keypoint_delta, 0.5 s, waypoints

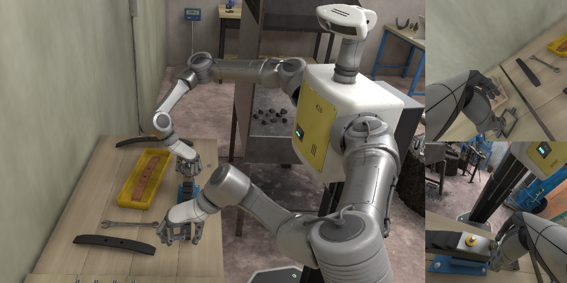R -55 790 1060, 0 100 -1, 95 0 -31, 10, tips 17 32 122, 18 70 124, 7 47 80, -11 43 71. L -47 705 659, 0 100 0, 100 0 2, 50, tips 13 -17 134, 26 -84 135, 7 -84 135, -11 -44 72. Base. Camera 939, 3 52 86, 100 -5 0

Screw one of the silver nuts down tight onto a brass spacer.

R500500498509500495493500512t502511499i501492499m500500500r500500499 L500500500505500500496500499t499501500i500499500m500499500r500500500 B500500500
